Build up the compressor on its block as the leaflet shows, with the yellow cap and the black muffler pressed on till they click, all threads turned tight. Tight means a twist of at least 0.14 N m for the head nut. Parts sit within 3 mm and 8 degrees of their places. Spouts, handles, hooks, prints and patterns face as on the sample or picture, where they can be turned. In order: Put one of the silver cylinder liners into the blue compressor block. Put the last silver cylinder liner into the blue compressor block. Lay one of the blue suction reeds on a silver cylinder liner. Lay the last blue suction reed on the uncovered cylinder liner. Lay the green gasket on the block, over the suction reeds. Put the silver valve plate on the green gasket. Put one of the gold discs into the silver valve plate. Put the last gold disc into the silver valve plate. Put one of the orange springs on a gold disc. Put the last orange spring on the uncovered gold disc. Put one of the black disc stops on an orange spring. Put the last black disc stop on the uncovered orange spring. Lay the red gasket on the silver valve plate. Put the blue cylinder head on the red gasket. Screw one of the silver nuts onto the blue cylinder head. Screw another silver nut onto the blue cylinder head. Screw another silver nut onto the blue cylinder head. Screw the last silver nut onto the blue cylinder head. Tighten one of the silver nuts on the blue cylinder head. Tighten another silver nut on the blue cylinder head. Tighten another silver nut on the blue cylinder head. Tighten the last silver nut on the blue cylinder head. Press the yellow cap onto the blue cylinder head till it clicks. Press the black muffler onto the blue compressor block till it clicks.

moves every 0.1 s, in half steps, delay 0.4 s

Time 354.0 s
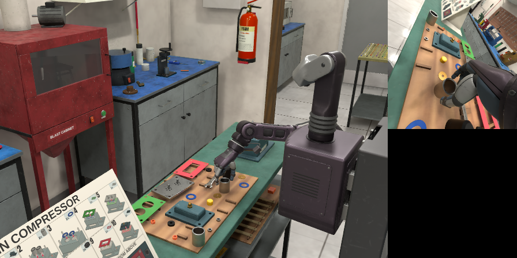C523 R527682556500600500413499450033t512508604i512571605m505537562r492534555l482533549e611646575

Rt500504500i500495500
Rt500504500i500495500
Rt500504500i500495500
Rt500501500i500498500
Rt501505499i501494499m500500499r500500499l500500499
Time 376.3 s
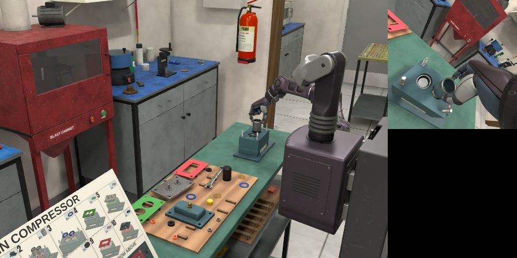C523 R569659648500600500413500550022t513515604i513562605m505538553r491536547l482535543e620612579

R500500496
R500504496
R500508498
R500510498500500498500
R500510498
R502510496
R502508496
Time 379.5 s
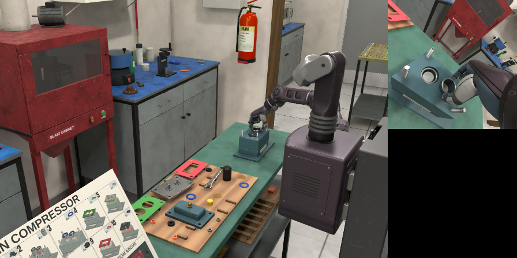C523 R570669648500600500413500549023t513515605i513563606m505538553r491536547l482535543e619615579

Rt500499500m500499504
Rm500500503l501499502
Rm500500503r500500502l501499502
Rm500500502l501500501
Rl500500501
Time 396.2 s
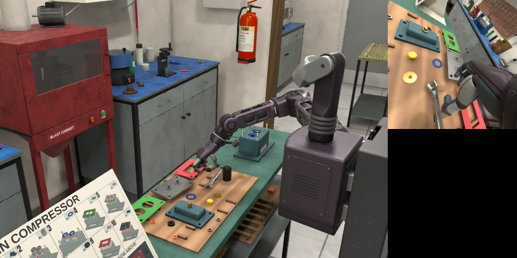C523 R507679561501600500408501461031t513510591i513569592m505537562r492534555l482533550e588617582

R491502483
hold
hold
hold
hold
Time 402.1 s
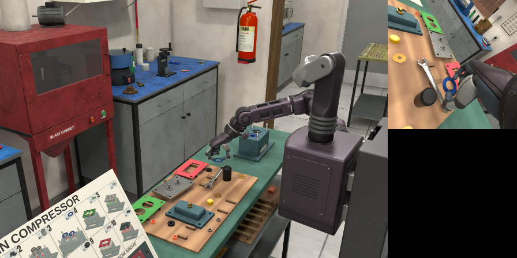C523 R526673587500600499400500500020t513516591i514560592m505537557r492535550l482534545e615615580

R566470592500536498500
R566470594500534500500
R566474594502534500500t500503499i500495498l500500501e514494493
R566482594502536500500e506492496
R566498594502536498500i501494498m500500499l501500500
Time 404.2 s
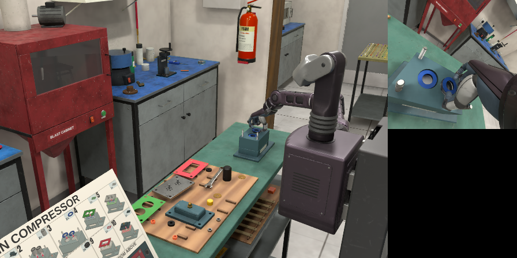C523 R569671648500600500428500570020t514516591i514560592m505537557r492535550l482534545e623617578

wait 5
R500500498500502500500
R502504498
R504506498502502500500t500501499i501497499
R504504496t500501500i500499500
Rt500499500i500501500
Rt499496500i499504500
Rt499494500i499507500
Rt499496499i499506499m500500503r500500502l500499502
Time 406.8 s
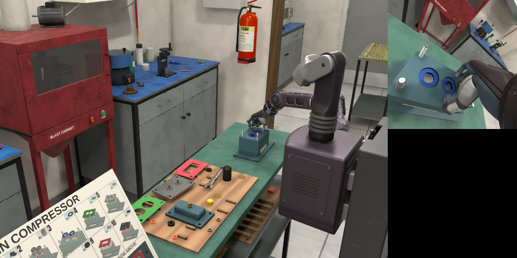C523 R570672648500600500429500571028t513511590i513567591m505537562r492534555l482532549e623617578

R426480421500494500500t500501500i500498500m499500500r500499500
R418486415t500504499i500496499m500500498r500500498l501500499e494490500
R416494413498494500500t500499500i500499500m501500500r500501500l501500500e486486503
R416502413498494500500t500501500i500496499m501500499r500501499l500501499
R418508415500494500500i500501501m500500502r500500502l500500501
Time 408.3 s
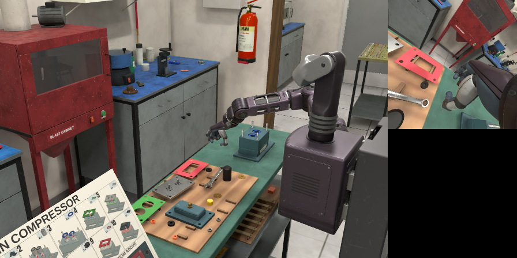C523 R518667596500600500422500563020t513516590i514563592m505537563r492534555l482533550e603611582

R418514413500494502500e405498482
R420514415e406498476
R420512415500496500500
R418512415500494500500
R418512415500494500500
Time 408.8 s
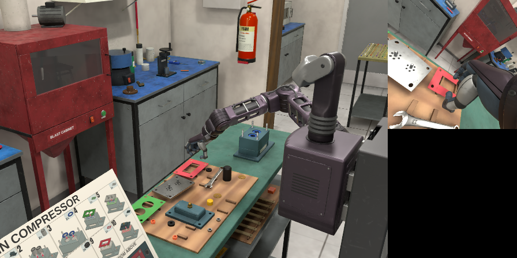C523 R499671577500600500419500559020t513516590i514563592m505537563r492534555l482533550e585611581

R420514415500494502500
R420514415500494502500e414510444
R420514413
R418512413500496500500
R420512413500494500500
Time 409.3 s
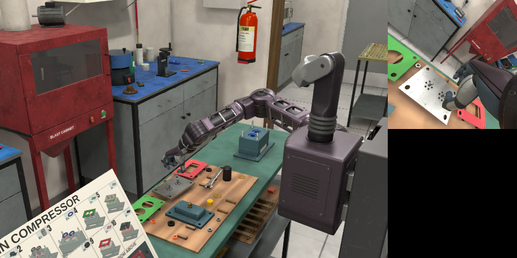C523 R479674556500600500417500556020t513516590i514563592m505537563r492534555l482533550e560612573

R422512417500494502500
R426512421500494502500e436522414
R439510434e451520423
R457506453e470524444
R476504474500498502500e484526469
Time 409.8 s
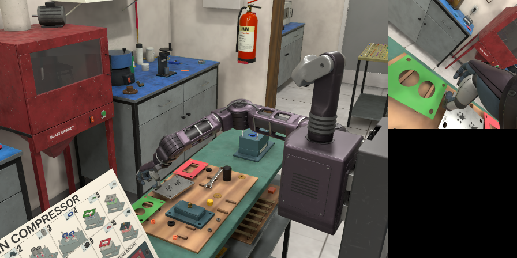C523 R456678533500600500414500552020t513516590i514563592m505537563r492534555l482533550e536618552

R491500491
R498498498
hold
hold
R502500498
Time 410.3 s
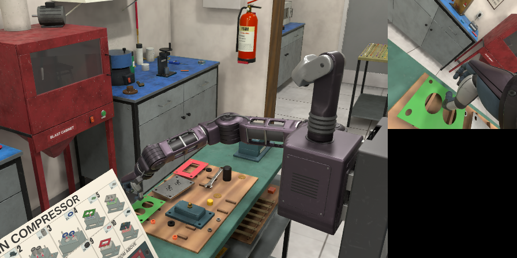C523 R446680523500600500413500550020t513516590i514563592m505537563r492534555l482533550e528623539

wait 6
R504518498
R506538496e500540496
R504544496e502548494
R502538498502502500500e503546492
R502532498e503536492
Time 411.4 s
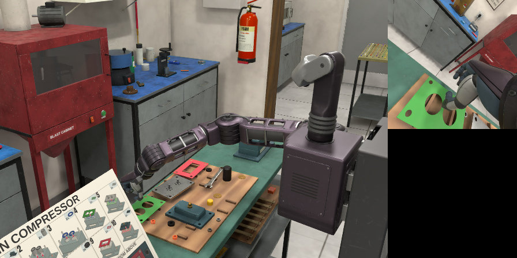C523 R446680523500600500413500549020t513516590i514563592m505537563r492534555l482533550e528624539

R504526498500500500500e502530494
R502514498
hold
hold
Rt501505500i500495500
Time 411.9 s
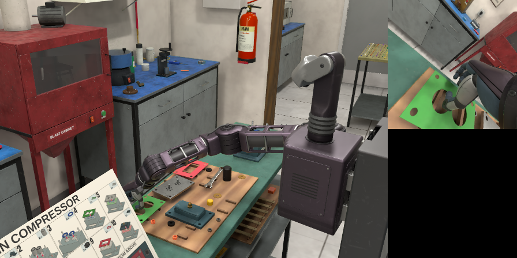C523 R447690523500600500414500550020t513516590i514563592m505537563r492534555l482533550e529634538

hold
Ri501495500
Ri501495500
Rt500501500i500495500
Rt500501500i500495500
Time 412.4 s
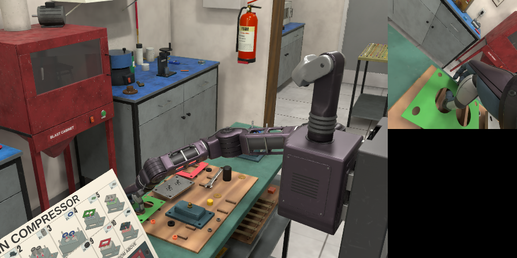C523 R447691523500600500413500550016t514520590i514559592m505537563r492534555l482533550e529635538

Rt500499500i500499500
Rt500502499i500497498m500500499r500500499l500500499
Rt500503499m500500497r500500497l500500498
Rt501505499i501495498
Rm500500497l501500498
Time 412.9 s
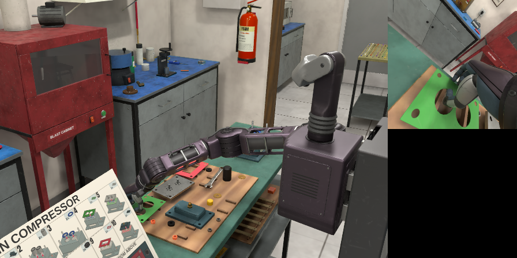C523 R447691523500600500413500550012t514521591i514554592m505537563r492534555l482533550e529635538

Rm500500497r500500498l501500498
Rr500500498
Rm500500497r500500498l500500498
R500490498
R500466498
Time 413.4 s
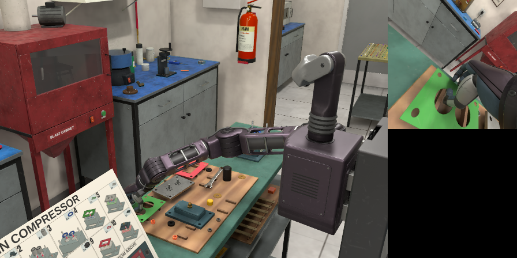C523 R447691523500600500413500550011t515522591i515555592m505537559r492534552l483533547e529635538

R502444500
R506430504t499503498r499501499l500501499
R521434521
R543442545
R563454566e552462585
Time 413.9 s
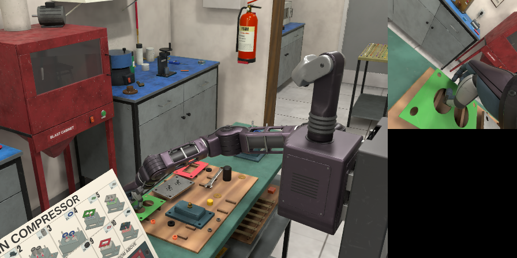C523 R447685523500600500413500550011t515522591i515554592m505537556r492534550l482533546e529632539

R573464577e562452588
R578472581e570460583
R580476583e582476581
R580478585e585484572
R580480583e587486564
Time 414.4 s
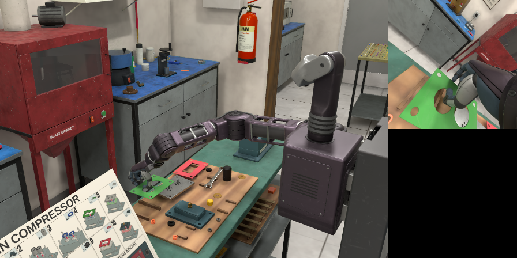C523 R458672535499600500413499550010t515522591i515554592m505537556r491535549l482534545e539622555

R580478583
R580482583
R578480583
R578480581
R578478581
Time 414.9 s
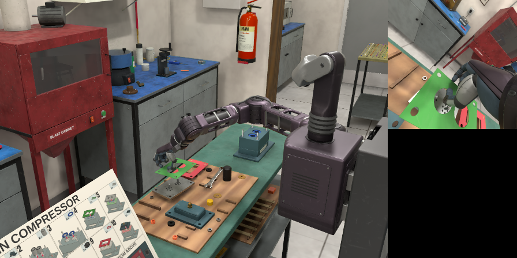C523 R478667556499600500413499550010t515522591i515554592m505537556r491535549l482534545e560618573

R578478581
R578478581
R578480581
R578480581
R578480583
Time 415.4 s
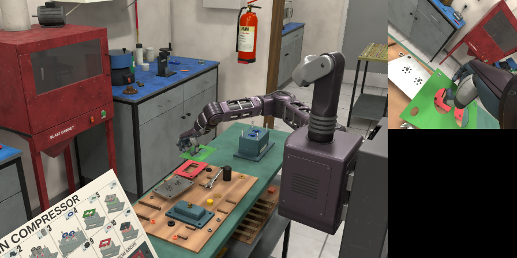C523 R497662577500600500413500550010t515522591i515554592m505537556r491535549l482534545e584617581

R578480583
R576478581e566490492
R578480583
R578482583
R578486581
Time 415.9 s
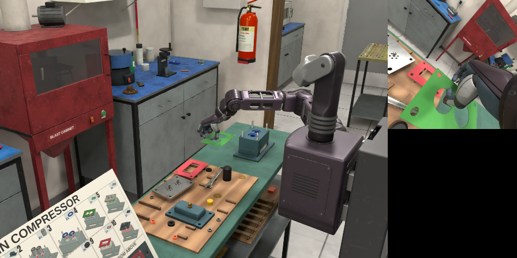C523 R517657598500600500413500550010t515522591i515554592m505537556r491535549l482534545e605616582

R578490583
R580494585
R578496583
R574498579
R567500572
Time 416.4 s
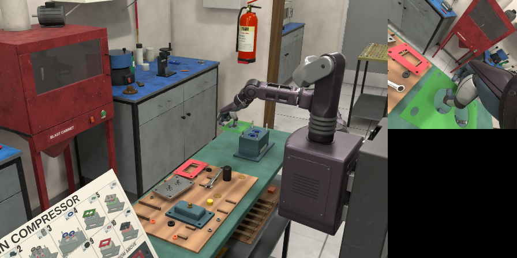C523 R537653620500600500413500550010t515522591i515554592m505537556r491535549l482534545e617616580

R554502556
R536504536e494494500
R519504519
hold
hold
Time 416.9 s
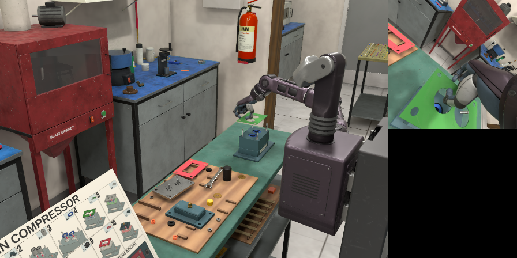C523 R555653639500600500413500550010t515522591i515554592m505537556r491535549l482534545e619617579

hold
hold
hold
hold
hold
hold
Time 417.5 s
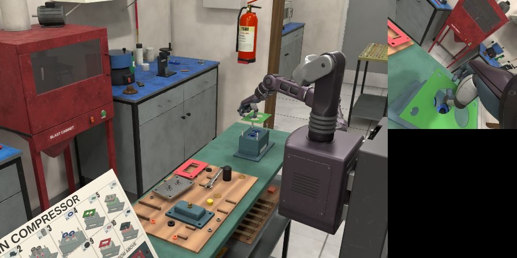C523 R557654642500600500413500550010t515522591i515554592m505537556r491535549l482534545e618616579

R498518498504500500500
R496536500506500500500t498503498
R496540500506498500500
R498532498506498500500
R498520498
R500506498
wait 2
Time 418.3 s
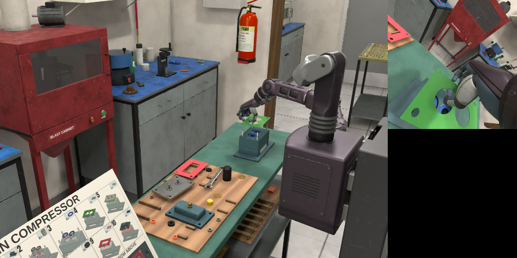C523 R557660642500600503413499549010t514523591i515555592m505537556r491535549l482534545e619618579

R500502498
R500506496
R500510496
R500510496
R500510498
R500510498
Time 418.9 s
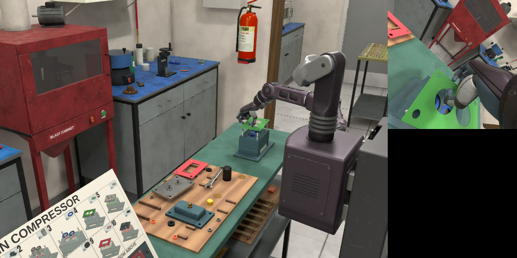C523 R557663642500600504413498549010t514523591i515555592m505537556r491535549l482534545e619618579

R500512498
R500512496
R500512496
R500510498
R500510498
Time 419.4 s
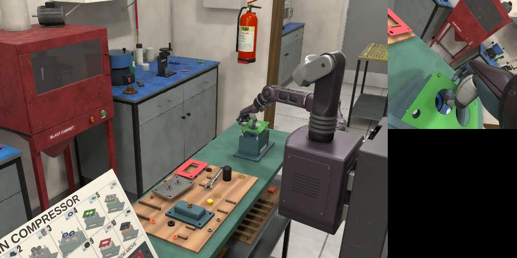C523 R557666642500600504413498549010t514523591i515555592m505537556r491535549l482534545e619619579

R500512498
R500512498
R500512498
R500512498
R500512498
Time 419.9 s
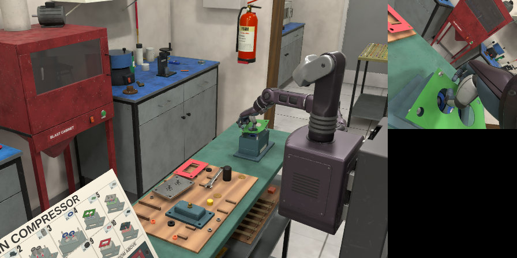C523 R557669642500600504413498549010t514523590i515555592m505537556r491535549l482534545e619620579

R500512498t500503499i501493497m500501499r500501499l500501499
R498510500t500502499i501495498m500500499
R498506500t500501500i500499500m500499500r500499500l500499500
Rt500498500i500502500m500499501r500499501l500499501
Rt499495502i499507501
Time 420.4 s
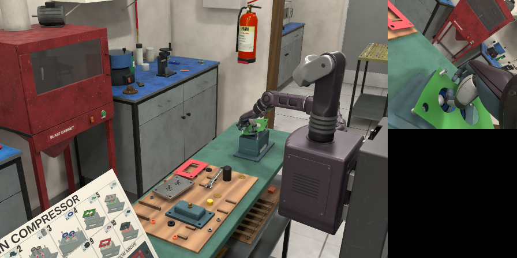C523 R557672642500600504413498549010t514523590i515555593m505537555r491535549l482534545e619621579

Rt499493501i498510500m500500501r500500501
R500500496t500496500m500500504r500500503l500500502
Ri500503500m500500505r500500504l500500503
Rm500500505
Ri500499500r500499502l500500502
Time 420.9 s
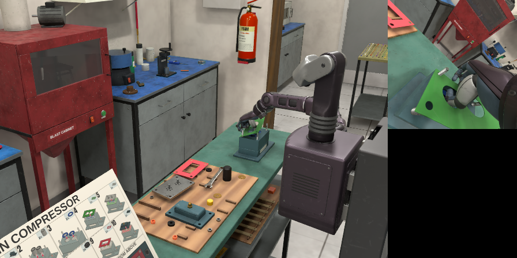C523 R557673642500600504413498549015t513520591i514559592m505536556r491534550l481534545e619621579

Rr500500502l501500501
Ri500499499l501500501
Rt500500501l501500501
Rr500500501
Rt500498500i500502500
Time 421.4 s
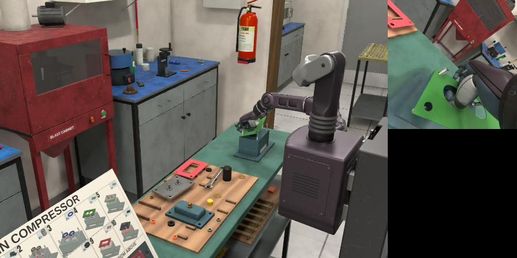C523 R557673642500600504413498549018t513518590i514562592m505536562r491534554l482533548e619621579

R498498498500500494500t500498500m500500501l500499501
R498496498499498486500
R496494498496496476500
R496492496496496470500
R494492496498496466500
R494492498498496464500
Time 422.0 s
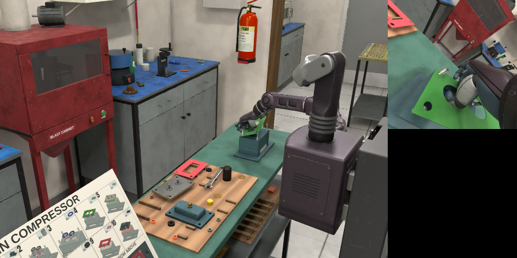C523 R557673642501600504413499549020t513517590i514563591m505536562r492534556l482533550e619621579

R494492498498496466500
R494490496498496470500
R496492496498496476500
R498494498499498484500
R500498498499498492500
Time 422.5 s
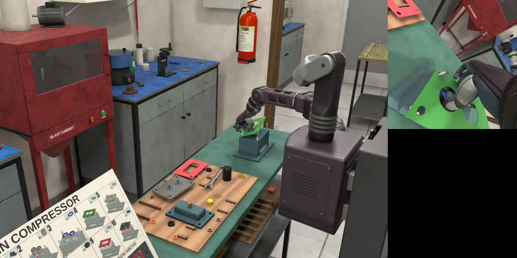C523 R557671642529596501415525545021t513516590i514563591m505536563r492534556l482532550e605619582

hold
hold
R500498496
hold
hold
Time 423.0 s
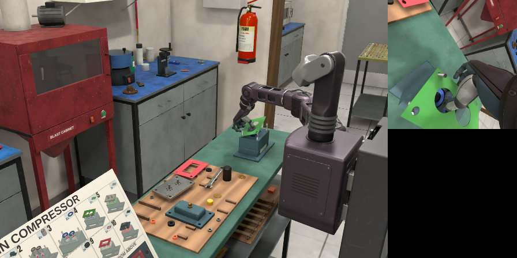C523 R556670642543590501418539543021t513516590i514563591m505536563r492534556l482532550e599618582

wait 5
R500500498t501505500i500495500
hold
hold
Ri500495500
Rt500501500i501495500
Rt500501500i501495500
Rt500503500i500495500
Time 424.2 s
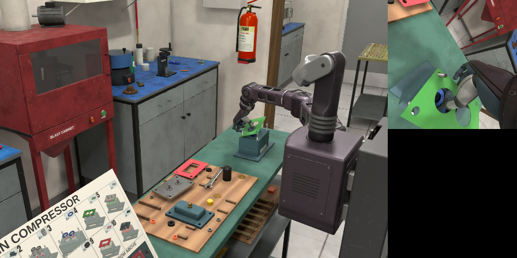C523 R556670642543590501418538543015t514520591i514559591m505536563r492534556l482532550e599618582

Rt500504500i500497500
Rt500501499i500498499
Rt500503498i501496498m500500498r500500498l500501498
Rm500500497l501500498
Rt500505498i501494498r500500497l501500498
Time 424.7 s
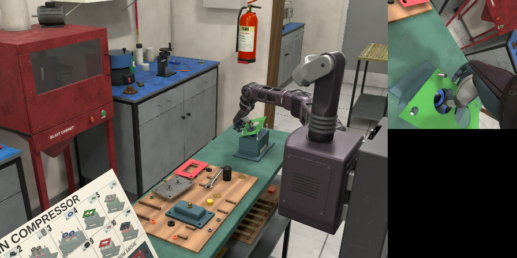C523 R556670642543590501418538543011t514522591i515554592m505536563r492534556l482532550e599618582

Rm500500497l501500498
Rm500500497r500500498
Ri501494497r500500498l500500498
hold
R502498496m500501498r500501498l500501499
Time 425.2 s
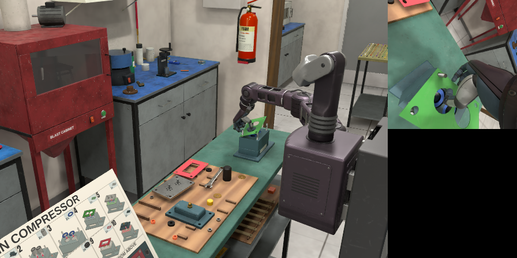C523 R556670642543590501418538543010t514522591i515554592m505536560r492534554l482533548e599618582

R502496496500502504500
R502492496501502508500
R502490498501502512500
R504490498499502514500
R504490498499504516500
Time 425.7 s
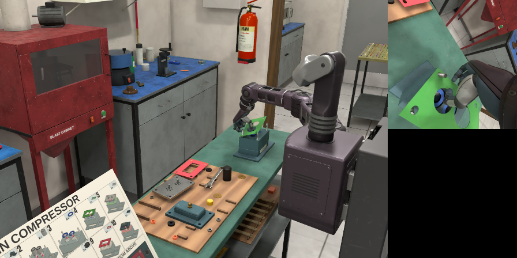C523 R556670642543590501418538543011t514522591i515554592m505537556r492534551l482533546e600618582

R504488496499504518500
R504486496501502518500
R504488496501502520500
R502488498501504520500
R504490498499504520500
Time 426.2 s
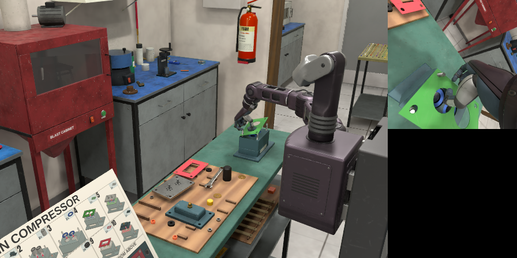C523 R556668642532595500415529545011t515522591i515554592m505537556r492534550l482534546e605618582

R502490498499504520500
R502490496499504520500
R502490496501504518500
R502490496501502516500
R502492498501502512500
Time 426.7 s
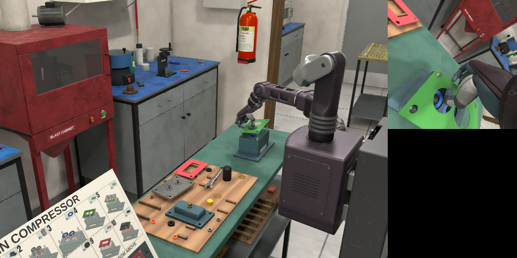C523 R557666642518598500413515547011t515522591i515554592m505537556r492534550l482534546e611619581

R502494498499502510500
hold
R500498496500500504500
R500498496
hold
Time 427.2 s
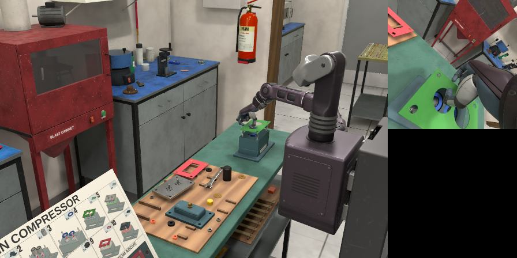C523 R557664642503600500413503549011t515522591i515554592m505537556r492534550l482534546e617619580

hold
hold
hold
hold
hold
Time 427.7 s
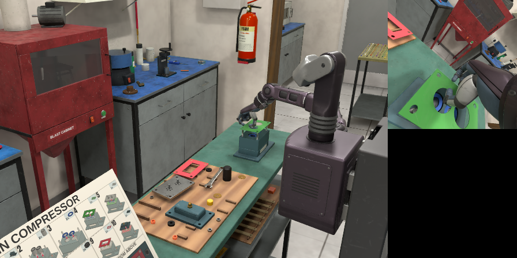C523 R557664642500600500413500550011t515522591i515554592m505537556r492534550l482534546e618619579

hold
R500498498500498500500
R498498498502496502500
R498500498502496504500
R500500498502496504500
R500498498502496504500
R498498498502496502500
R498500498t499504499r500501499l500500499
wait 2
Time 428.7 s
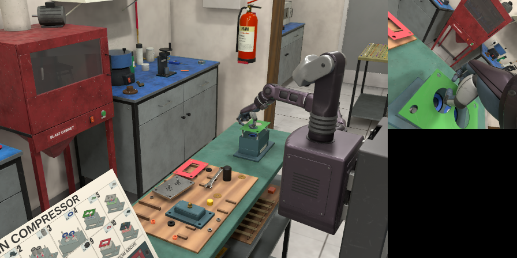C523 R557664642497600501412497547011t515522591i515554592m505537556r492534550l482534546e619620579

hold
hold
hold
R500500498
hold
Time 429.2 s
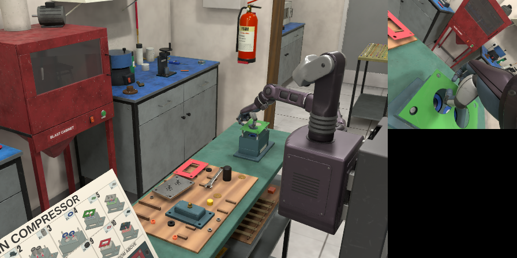C523 R556664642497600501411496546011t514522591i515554592m505537556r492535549l482534545e619620579

hold
R500498496500502500500
hold
R500500496500502500500
hold
R500502496
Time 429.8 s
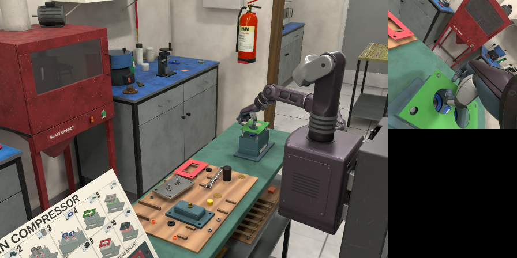C523 R556664642497600501411497546011t514522591i515554592m505537556r492535549l482534545e619620579

R500504498
R500506498
R500506498
hold
hold
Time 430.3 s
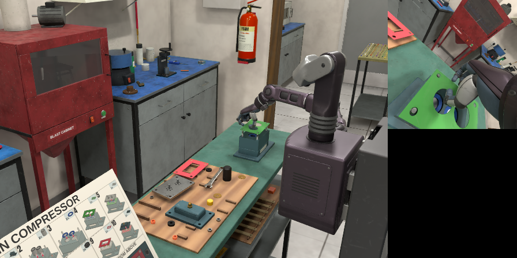C523 R556665642497600501412497547011t514522591i515554592m505537556r492535549l482534545e619620579

hold
hold
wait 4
R498506496
R498514496500502500500
R498520496e500498500
